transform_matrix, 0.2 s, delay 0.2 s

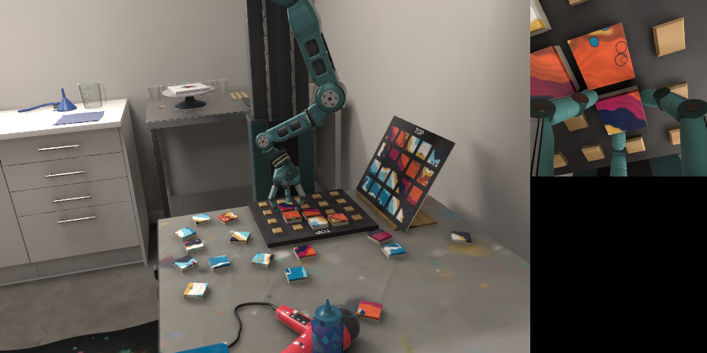R 93 -29 37, 0 1 -100, -69 -72 -1, 58, tips 0 -37 152, 32 18 152, -33 19 152. Base. Camera 1448 -313 705, -92 14 -37, 18 98 -6
matrix: 0.723 -0.691 0.002 0.093 -0.691 -0.723 0.006 -0.029 -0.003 -0.006 -1.000 0.037; gripper: 0.058; thumb: 0.000 -0.037 0.152; index: 0.032 0.018 0.152; middle: -0.033 0.019 0.152
base: 0.000 0.000 0.000

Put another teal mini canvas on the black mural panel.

thumb: 0.000 -0.039 0.152; index: 0.032 0.018 0.151; middle: -0.034 0.019 0.152
